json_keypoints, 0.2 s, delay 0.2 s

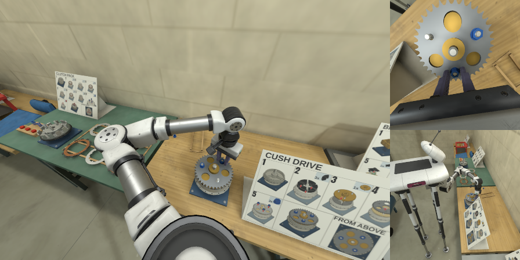R 579 -113 987, 0 0 -100, 61 79 0, 26. Base. Camera 253 1 1466, 73 1 -68, 1 -100 0
{"arm": {"points": [579.4, -113.5, 1106.8, 565.3, -131.3, 986.7, 593.5, -95.0, 986.8]}, "base": [0.0, 0.0, 0.000]}

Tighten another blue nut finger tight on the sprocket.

{"arm": {"points": [579.3, -112.5, 1106.9, 585.8, -135.2, 987.1, 573.0, -91.0, 986.8]}, "base": [-0.1, 0.0, 0.000]}
